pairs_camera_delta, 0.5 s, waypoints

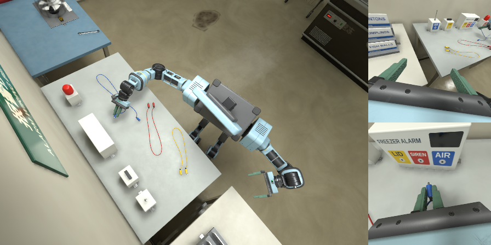R -464 -55 1380, -45 84 30, -86 -50 10, 13. L 391 360 1150, -90 27 33, -13 -91 40, 110. Base. Camera 2186, 13 -42 -90

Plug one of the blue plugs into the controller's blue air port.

R: position x=-51 y=+26 z=+2 rotation rx=-2.4 ry=+7.8 rz=+16.6 grip=-13 | base forward=+0 left=+0 turn_left=+0.0
